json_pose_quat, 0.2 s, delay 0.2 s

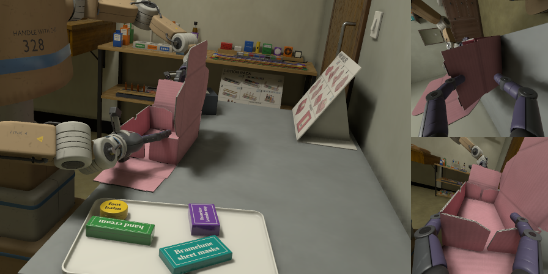R 413 -88 843, 12 99 -10, 97 -9 23, 119, tips 0 -68 146, 0 68 146. L 441 193 886, -1 -93 -37, 15 36 -92, 55, tips 0 36 146, 0 -35 147. Base. Camera 708 -1078 1212, -12 93 -33, 98 17 10
{"right": {"position": [0.413, -0.088, 0.843], "rotation": [0.384, -0.495, -0.554, -0.548], "gripper": 0.119, "thumb": [0.000, -0.068, 0.146], "index": [0.000, 0.068, 0.146]}, "left": {"position": [0.441, 0.193, 0.886], "rotation": [0.040, 0.066, 0.825, -0.561], "gripper": 0.055, "thumb": [0.000, 0.036, 0.146], "index": [0.000, -0.035, 0.147]}, "base": [0.000, 0.000, 0.000]}

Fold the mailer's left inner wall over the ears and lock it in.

{"right": {"position": [0.413, -0.088, 0.842], "rotation": [0.386, -0.496, -0.553, -0.547], "gripper": 0.115, "thumb": [0.000, -0.067, 0.147], "index": [0.000, 0.065, 0.147]}, "left": {"position": [0.439, 0.151, 0.891], "rotation": [0.037, 0.065, 0.812, -0.579], "gripper": 0.056, "index": [0.000, -0.036, 0.147]}}
